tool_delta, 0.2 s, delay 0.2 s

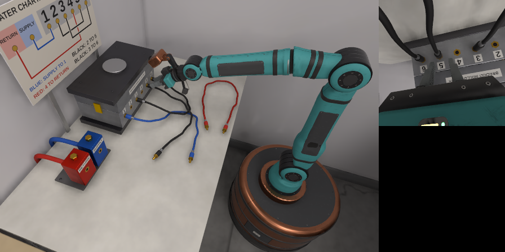R -118 717 873, -78 58 23, -28 0 -96, 33. Camera 821, 5 76 65, 100 -6 0

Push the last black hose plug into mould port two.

R527579429471509478500
